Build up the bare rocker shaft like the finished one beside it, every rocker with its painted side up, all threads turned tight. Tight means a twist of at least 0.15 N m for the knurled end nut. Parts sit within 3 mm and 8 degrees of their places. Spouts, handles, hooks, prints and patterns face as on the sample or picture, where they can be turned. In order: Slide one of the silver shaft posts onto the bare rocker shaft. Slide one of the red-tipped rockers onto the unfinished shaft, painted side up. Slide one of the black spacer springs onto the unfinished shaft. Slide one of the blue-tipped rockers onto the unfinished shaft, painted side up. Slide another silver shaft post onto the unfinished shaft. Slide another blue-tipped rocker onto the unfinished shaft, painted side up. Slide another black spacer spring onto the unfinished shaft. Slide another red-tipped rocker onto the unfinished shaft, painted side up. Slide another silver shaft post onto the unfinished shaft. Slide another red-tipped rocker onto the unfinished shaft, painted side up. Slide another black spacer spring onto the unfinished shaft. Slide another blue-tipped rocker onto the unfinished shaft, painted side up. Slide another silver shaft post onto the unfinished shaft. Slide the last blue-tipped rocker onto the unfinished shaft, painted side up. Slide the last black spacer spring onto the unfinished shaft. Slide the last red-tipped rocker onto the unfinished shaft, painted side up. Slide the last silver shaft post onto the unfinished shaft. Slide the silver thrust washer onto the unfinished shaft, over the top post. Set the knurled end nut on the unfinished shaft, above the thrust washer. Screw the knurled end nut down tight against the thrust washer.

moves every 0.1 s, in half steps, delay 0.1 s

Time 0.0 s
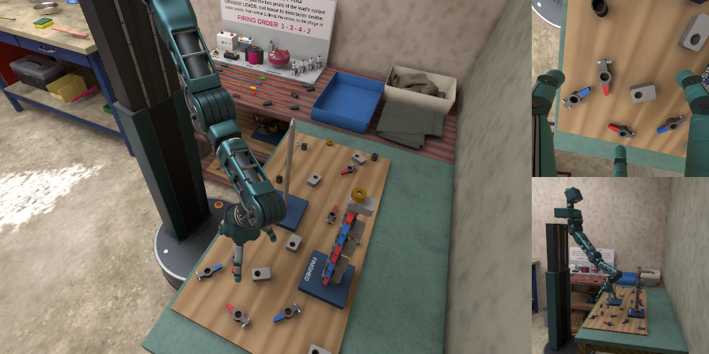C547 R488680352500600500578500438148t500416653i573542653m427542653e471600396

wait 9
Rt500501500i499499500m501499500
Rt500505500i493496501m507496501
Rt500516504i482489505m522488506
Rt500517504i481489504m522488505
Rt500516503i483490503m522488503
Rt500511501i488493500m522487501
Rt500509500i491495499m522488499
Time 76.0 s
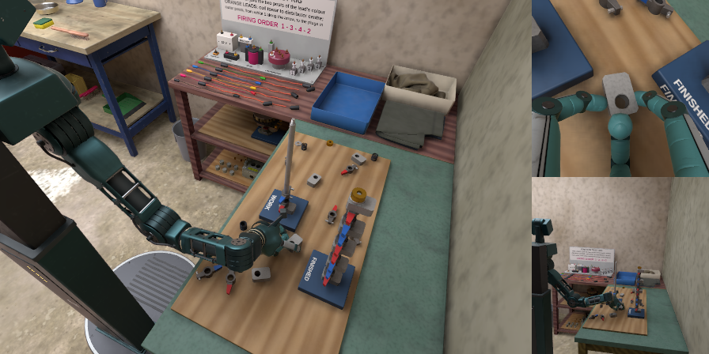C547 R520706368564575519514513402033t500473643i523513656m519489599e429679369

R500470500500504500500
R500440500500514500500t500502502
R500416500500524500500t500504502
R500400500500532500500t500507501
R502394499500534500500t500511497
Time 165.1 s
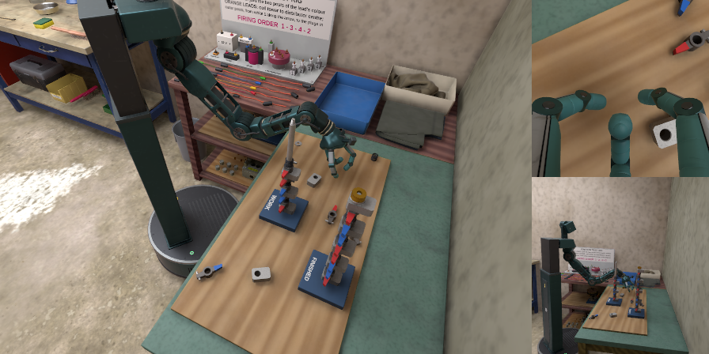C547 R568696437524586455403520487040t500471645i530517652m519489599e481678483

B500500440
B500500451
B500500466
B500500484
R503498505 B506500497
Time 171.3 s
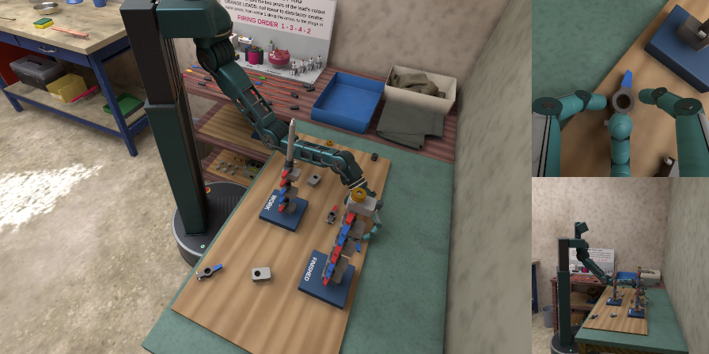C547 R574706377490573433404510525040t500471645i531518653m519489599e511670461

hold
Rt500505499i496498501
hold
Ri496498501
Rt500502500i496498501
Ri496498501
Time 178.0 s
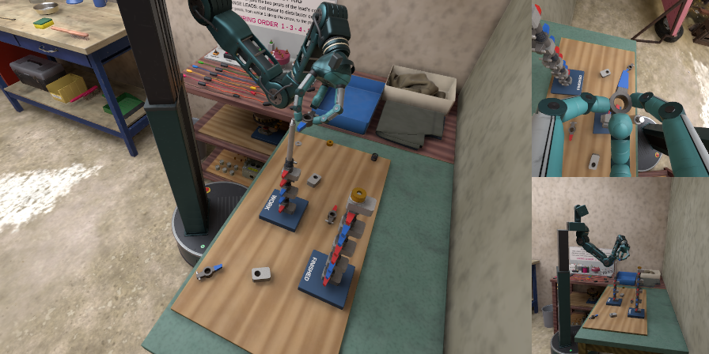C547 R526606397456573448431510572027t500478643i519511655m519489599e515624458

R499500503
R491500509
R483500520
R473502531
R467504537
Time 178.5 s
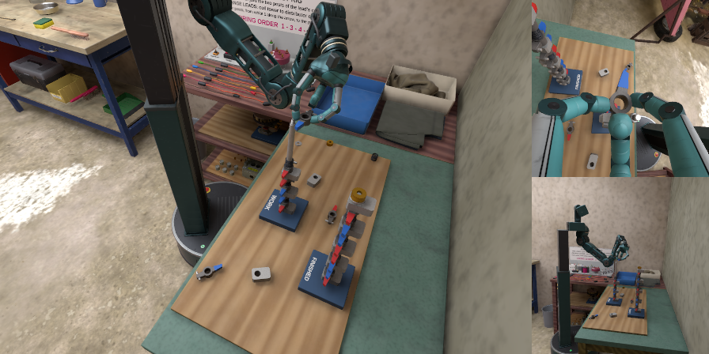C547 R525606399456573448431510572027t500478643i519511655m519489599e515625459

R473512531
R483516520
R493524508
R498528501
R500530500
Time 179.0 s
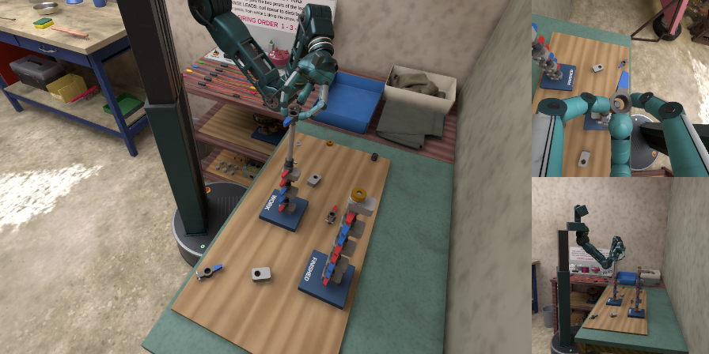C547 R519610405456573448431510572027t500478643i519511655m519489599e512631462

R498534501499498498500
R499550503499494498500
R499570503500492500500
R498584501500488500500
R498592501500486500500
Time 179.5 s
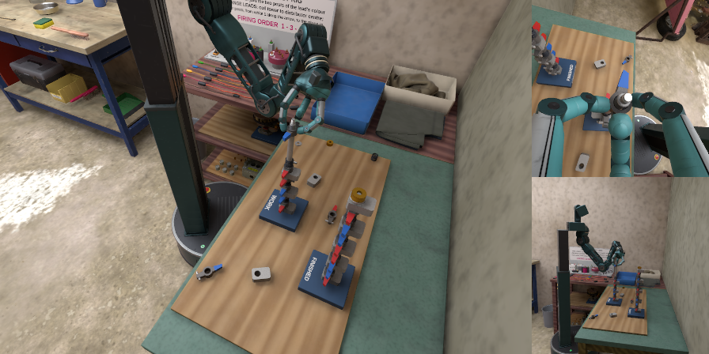C547 R519623406458573446429510569027t500478643i519511655m519489599e505640467

R498582501500488500500
R498562501500492500500
R499540503
R501524502500498500500
R500512500
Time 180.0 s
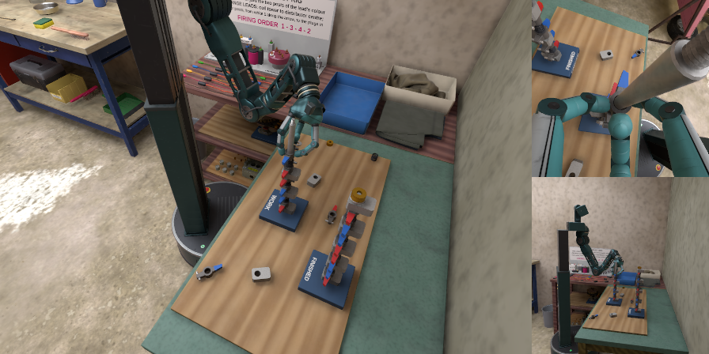C547 R519642406463573443423510563027t500478643i519511655m519489599e492651476

hold
hold
Rt500492501i505503500
Rt500490502i504502499
Rt500492501i504502499
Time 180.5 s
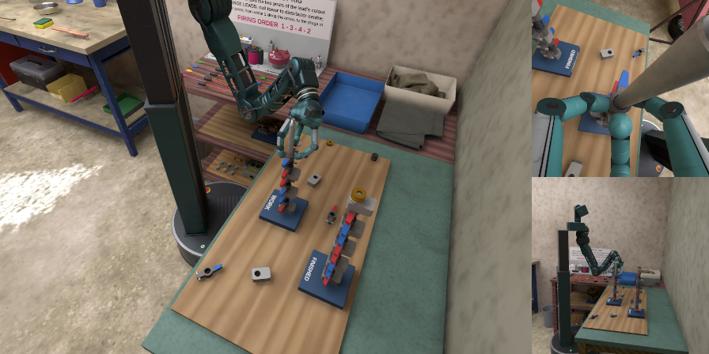C547 R519643406463573443423510562030t500475644i520512655m519489599e491652476

Rt500495501i504502499
Rt500499500i504502499
Rt500501500i504502499
Ri504502499
Ri505503499
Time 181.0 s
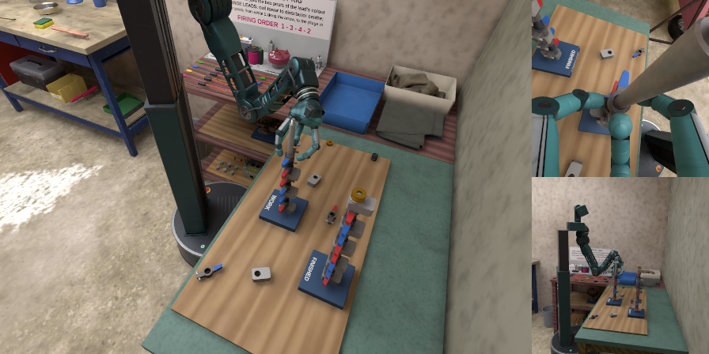C547 R519643406463573443423510562038t500469645i526515653m519489599e491652476

Ri505503499
Ri506503500
Ri507504500
Ri507504500
R501498502t500499502i508505500
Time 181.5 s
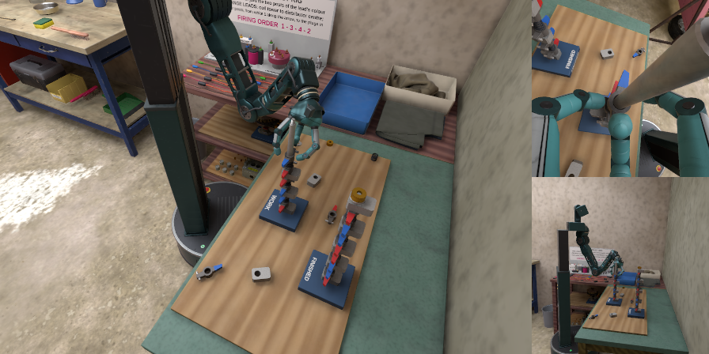C547 R519643406463573443423510562044t500470645i533519653m519489599e491652476

R500488504501498497500
R497474513
R489464541500506496500
R482462570499514494500
R466474580499522494500
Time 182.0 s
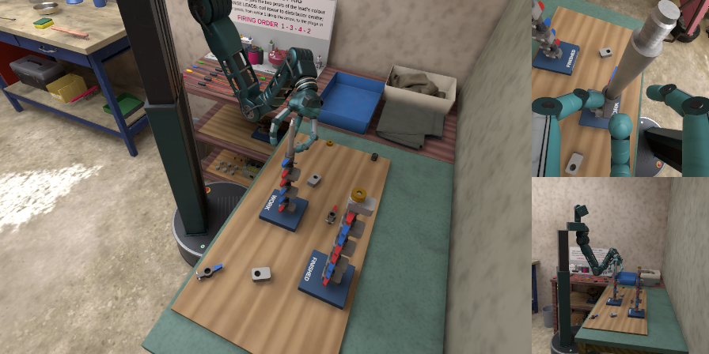C547 R517637412464574444424512564049t500468647i540523653m519489599e493651476

R454488573500524496500
R441510543500520496500
R433528509498512496500
R428546474498502496500
R430556450500492496500
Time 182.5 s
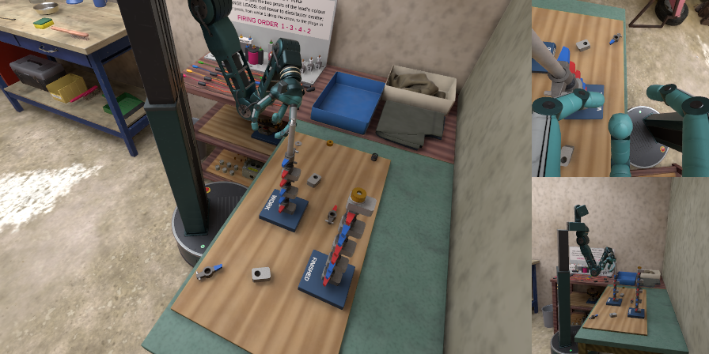C547 R503639423460575448435517574049t500468647i540523653m519489599e489655483

R436562436500486496500
R447562431499482494500
R456564426499480494500
R465564421497480495500
R474566417497480495500
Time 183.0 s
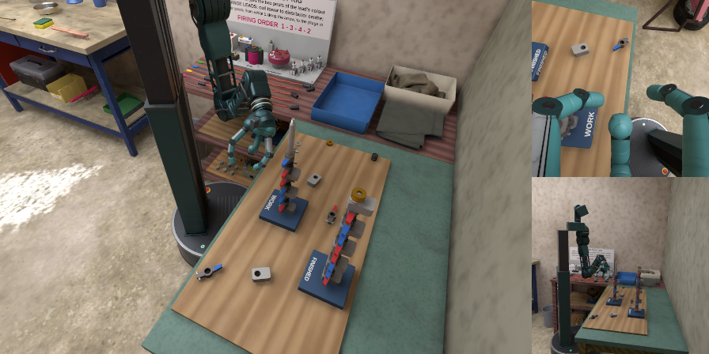C547 R488656405472577443426520564049t500468647i540523653m519489599e467661488

R480568416499478494500
R490570413499478494500
R501568414497480495500
R511568416498482496500
R520566416498482496500
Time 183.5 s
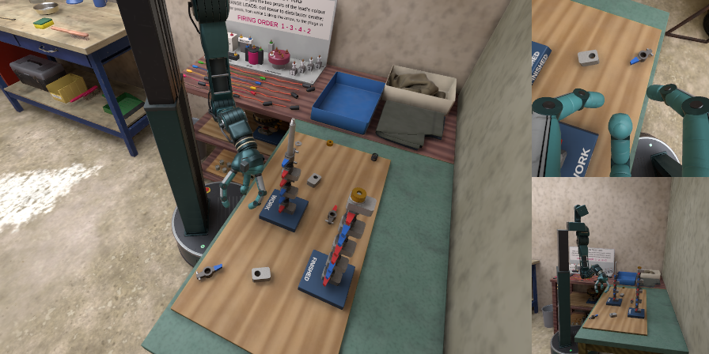C547 R485674382486578439417525550049t500468647i540523653m519489599e463660486

R532566417500482496500
R542564423500484496500
R550558430498486496500
R553552437498488496500
R544538455499492498500
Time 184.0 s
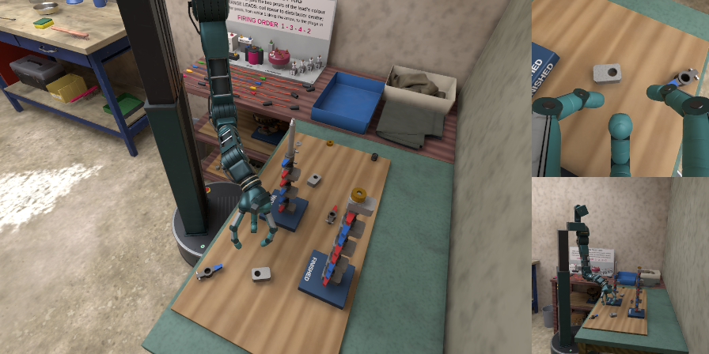C547 R495691362498578438412528539049t500468647i540523653m519489599e465656470

R531524473499494498500
R519510488
R507500496500498500500
hold
hold
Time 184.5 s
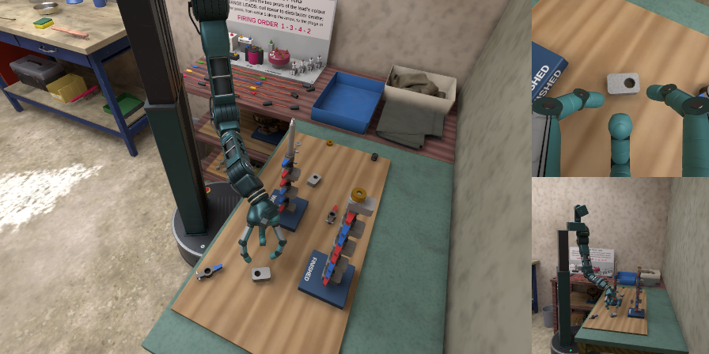C547 R500696356500579438411528536049t500468647i540523653m519489599e468652463

Rt500490501i511507500
Rt500500499i513508500
Rt500502499
hold
hold
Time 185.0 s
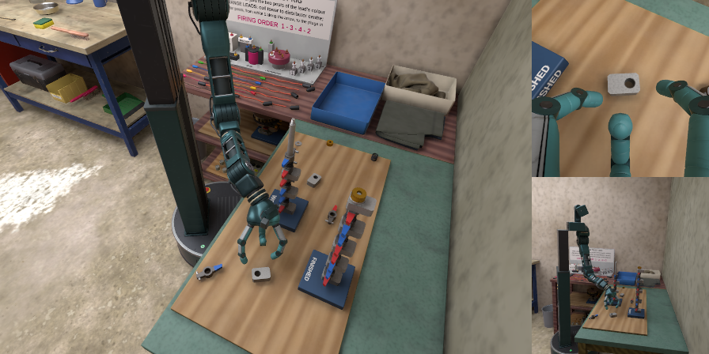C547 R500696356500579438411528536059t500467646i552530653m519489599e468652462

Rt500501500
hold
Rt500501499
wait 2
R504504494t500501499
R507512483
R511524472
R511534468
R507536474
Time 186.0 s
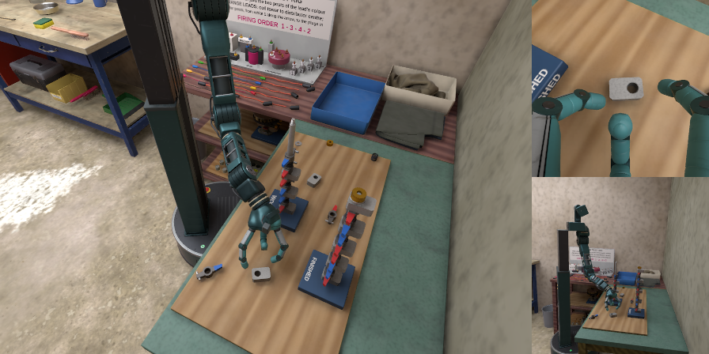C547 R501699353500579438411528536058t500471644i553531653m519489599e469650459

R502532486
R500526496
R497520499
R500510500
hold
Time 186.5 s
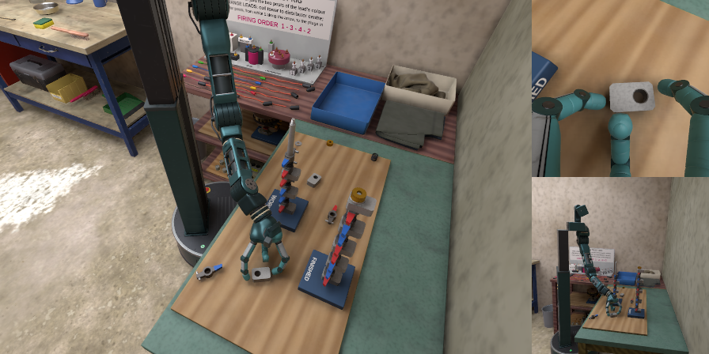C547 R502707349500578438411528535058t500471644i553531653m519489599e471645452

hold
hold
Rt500505500i484491500
R498500501i487493501
Ri488493501
Rt500502499i490494501
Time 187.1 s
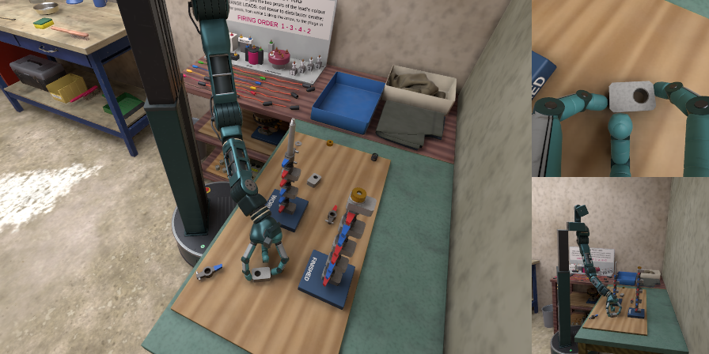C547 R502707349500578438411528535049t500474644i544525653m519489599e471645452

Rt500502497i489494501
Rt500500497i489494500
hold
Rt500503497
Rt500506496
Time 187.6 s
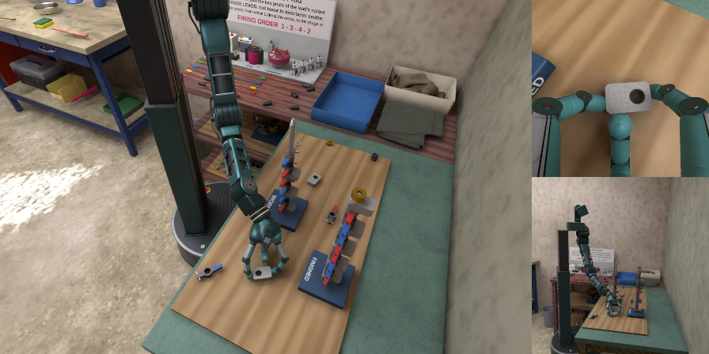C547 R502707349500578438411528535047t500473642i540523655m519489599e471645452

Rt500509495
hold
hold
R500486500t500502504
R500468500t500502504
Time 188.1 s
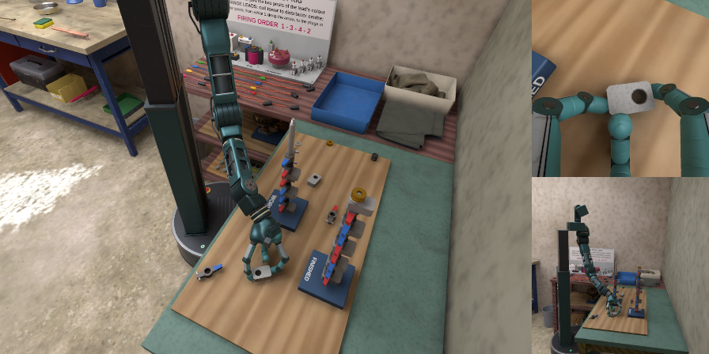C547 R502707349500578438411528535046t500476640i542524655m519489599e471645452

R500438500t500503503
R501412502t500505499
R501398506t500507496
R505392509t500504497
R505392511501502502500
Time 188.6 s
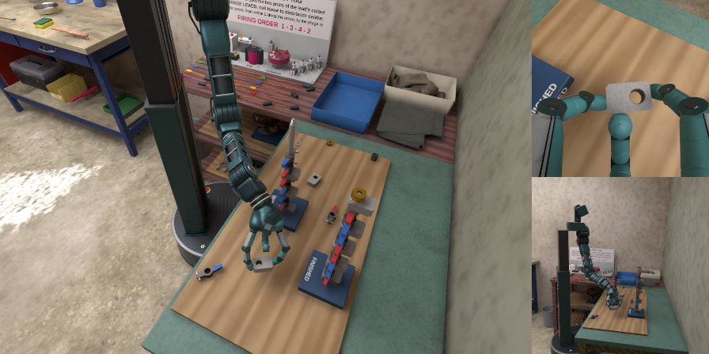C547 R502689350500578438411528535046t500475645i541524655m519489599e470648456

R510392511
R513392513498502501500
R517392516498504501500
R522394520500506500500
R526396525501506502500
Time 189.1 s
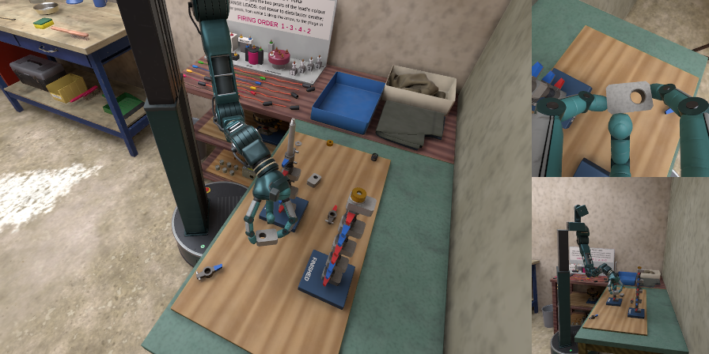C547 R505660353498578438411528537046t500475644i541524655m519489599e473646454

R531398529501508502500
R535402534500510500500
R537408542500512500500
R538412553501512502500
R538418562501514502500
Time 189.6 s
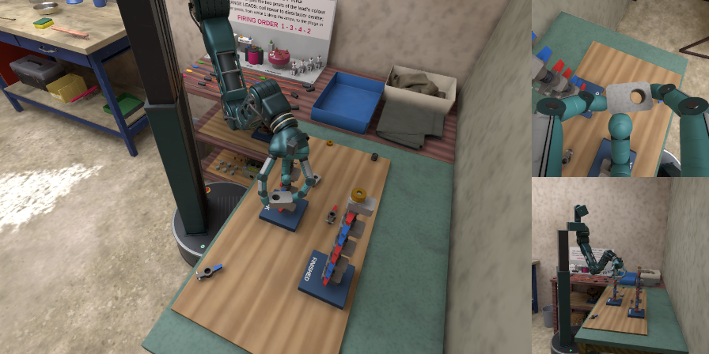C547 R513633362493578438415528545046t500475644i541524655m519489599e483639448

R536424571501518502500
R532432580501520502500
R529442588500520500500
R525452588500520500500
R519462587501518502500
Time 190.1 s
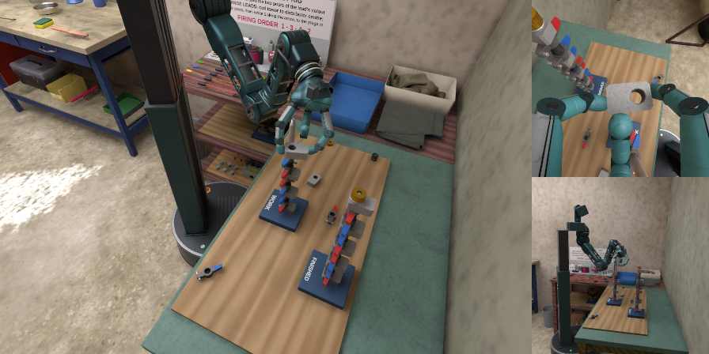C547 R522614382483578440423527558046t500475644i541524655m519489599e499632450

R513474565501514502500
R507486541501510502500
R502494517
hold
hold
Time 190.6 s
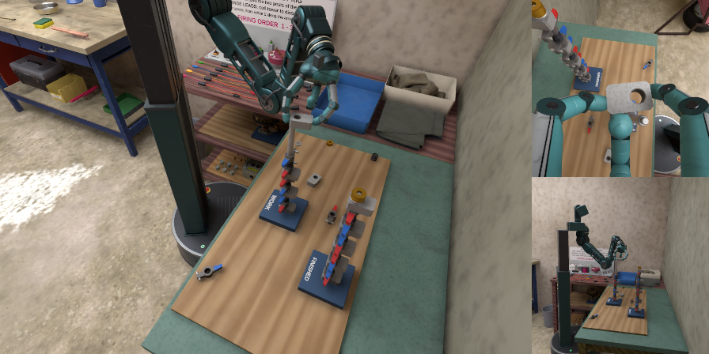C547 R526608397476579443430527566046t500475644i541524655m519489599e510629457

hold
R498500514
R496500527
R495502534499500498500
R496506536
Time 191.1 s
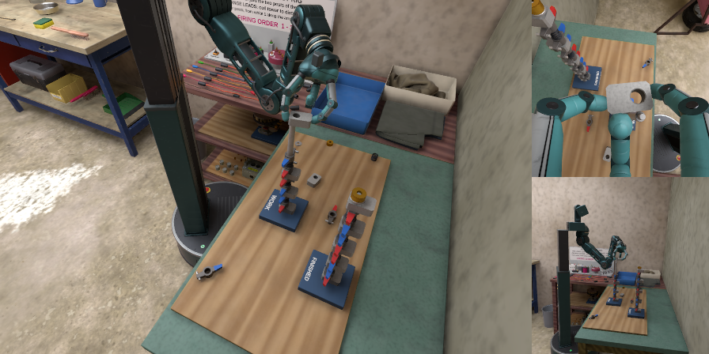C547 R525608400476579443430526566046t500475644i541524655m519489599e510630458

R496514527
R498522514502500499500
R499528503
R500532500502502499500
R499538498500504500500
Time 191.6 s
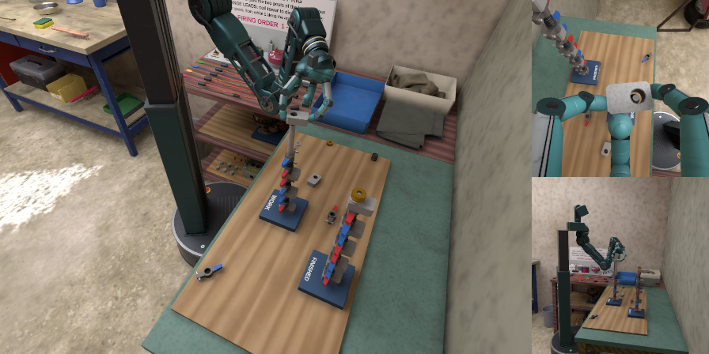C547 R524612405477579443430527566046t500475644i541524655m519489599e509634463

R500550500500508500500
R501570497500516500500
R504584494500522500500
R504582494498520501500
R503566496498514501500
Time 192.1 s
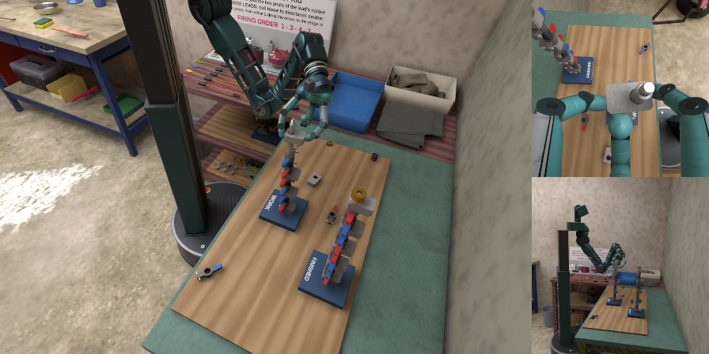C547 R524629405471579447438527574046t500475644i541524655m519489599e502643469

R500544500499508498500
R500524500499504498500
R500510500
R500502500
hold
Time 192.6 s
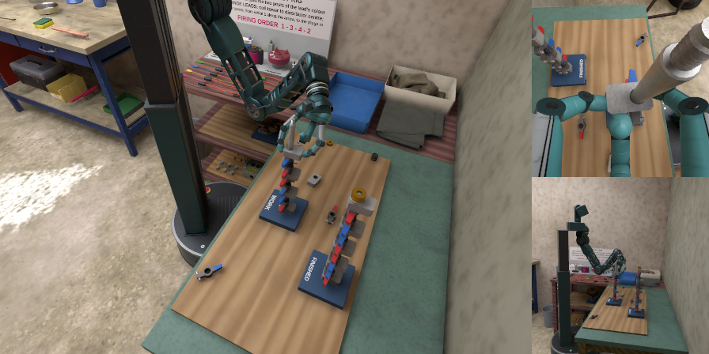C547 R525640404467579448444528578046t500475644i541524655m519489599e498648474

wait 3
R500498500
hold
hold
Rt500490502i508505500
Rt500484502i512507498
Rt500487501i510506498
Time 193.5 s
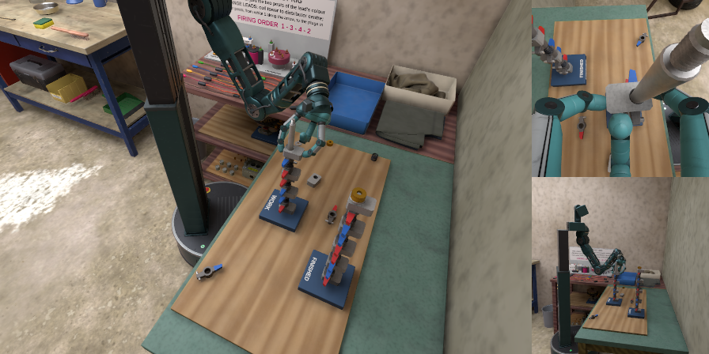C547 R525639404467579448444528578050t500471645i543525655m519489599e498648474

Ri508505497
Rt500502500i501501498
Rt500505500i499499499
hold
Rt500503499
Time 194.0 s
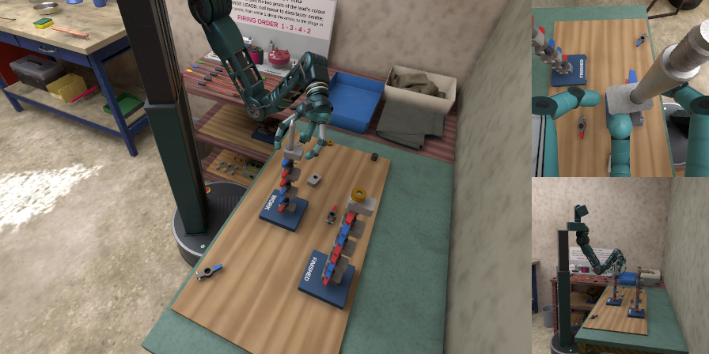C547 R525639404467579448444528578061t500464646i551530652m519489599e498647474

Rt500502499
hold
Rt500501499
hold
R499500503
R501502515500496500500
R504504529500494500500
R519506542499490498500
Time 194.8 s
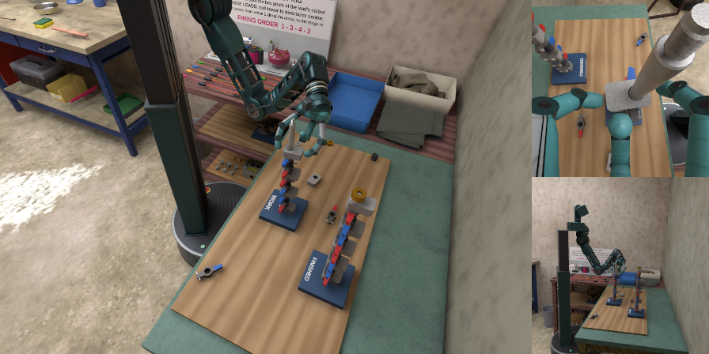C547 R525640406468579448443528577058t500467644i551529652m519489599e497648474

R538504544498486496500
R555502528498484496500
R560502508499484498500
R550500488499486498500
R533500477500488496500
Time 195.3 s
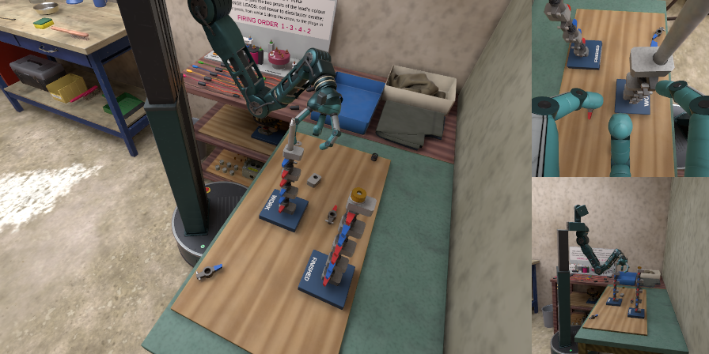C547 R537640413477579443434530568058t500467644i551529652m519489599e499649479

R516500478501492497500
R508498485499494498500
R503498492
R501500497
hold
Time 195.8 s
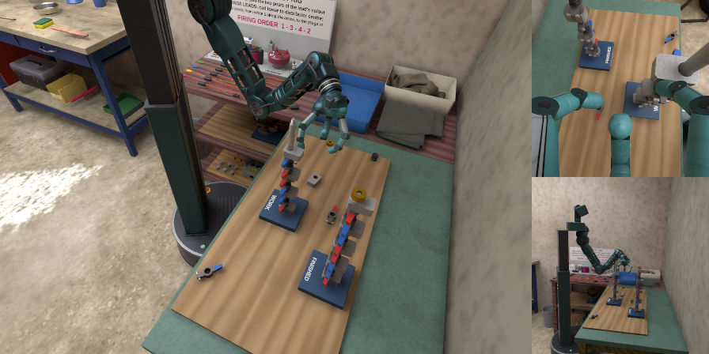C547 R541640408481579441430532565058t500467644i551529652m519489599e500648477

hold
R500494513t500499501
R496484527502502499500
R473474543503510501500t500499501
R445470555503516501500
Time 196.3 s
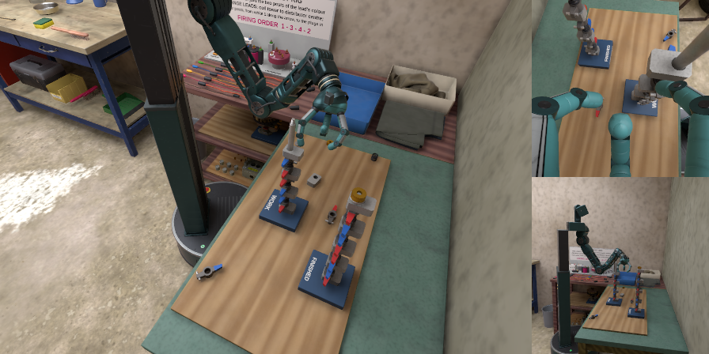C547 R540638412481579442431531566059t500466645i551529652m519489599e500648478

R422472553504520498500t500500501
R406478545504524498500
R396492530504524500500
R395506513504522500500
R396524490504520500500
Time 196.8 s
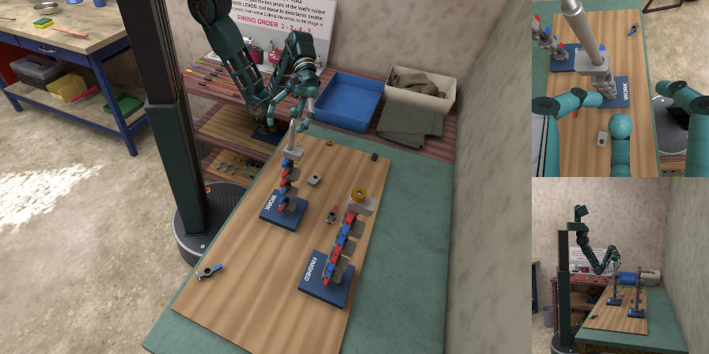C547 R517633424472581449446531578059t500466646i551529652m519489599e498650481

R403540473503516501500
R416552458502510499500
R428558447502502499500
R440566439504494498500
R449570434504488498500
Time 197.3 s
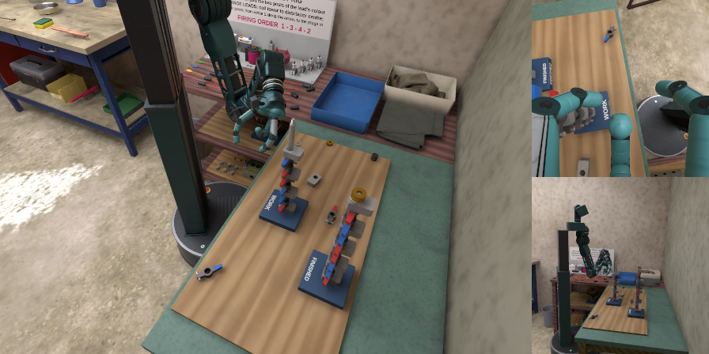C547 R493646414469583454453529583059t500466646i551529652m519489599e479657482

R458572430502482499500
R464574429501478497500
R470576428501476497500
R474578426502472499500
R477578424502468499500
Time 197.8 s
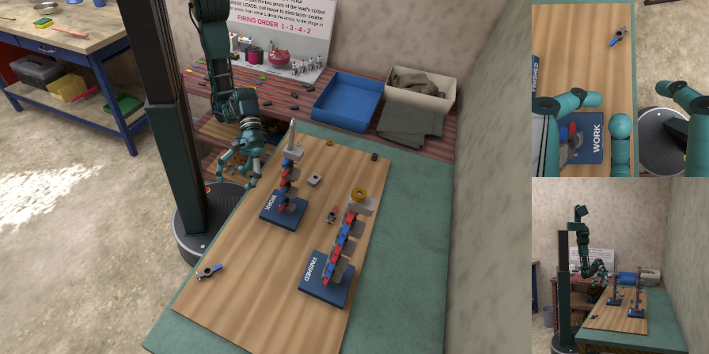C547 R483666395478585452439527575059t500466646i551529652m519489599e465660486

R480578425501466497500
R483576423501464497500
R486576424500462500500
R489572429500462500500
R492564435502464499500
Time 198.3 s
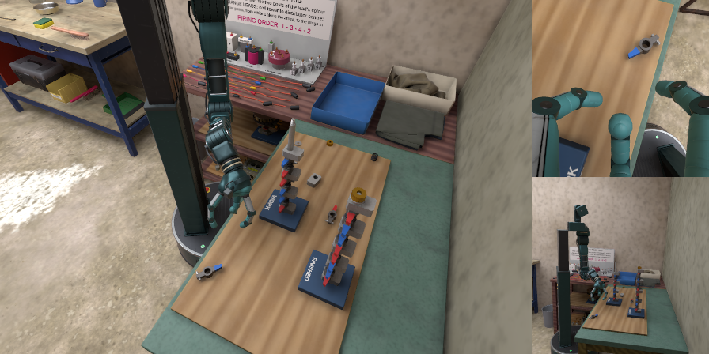C547 R478687376495586450419526553059t500466646i551529652m519489599e461659479

R494548449502472499500
R497530468500482500500
R500514487
hold
hold
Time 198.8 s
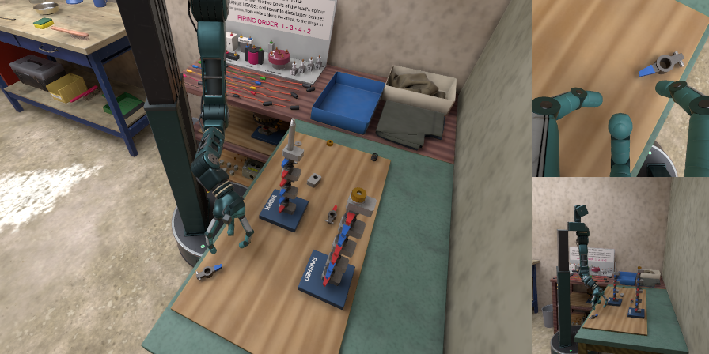C547 R477697366504587451411526537059t500466646i551529652m519489599e459655467

hold
Rt500493501i491495500
Rt500505499i483490500
Ri483490500
Ri487492500
